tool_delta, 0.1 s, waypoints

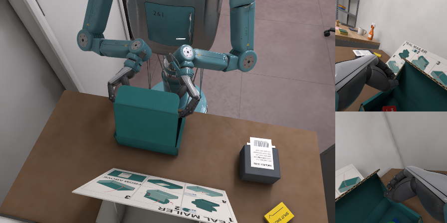R -187 716 480, 18 43 -89, -98 -1 -20, 1, tips 17 38 124, 21 56 126, 4 52 125. L 19 716 435, -53 43 -73, -81 1 59, 1, tips 17 -37 124, 20 -55 125, 4 -52 125. Base. Camera 878, -2 85 53, 100 3 0

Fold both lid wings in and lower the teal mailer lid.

R462488502504501500499t499518492i499485494m500491495 L461512501496502500499t498481492i500514494m500506497 B500500500
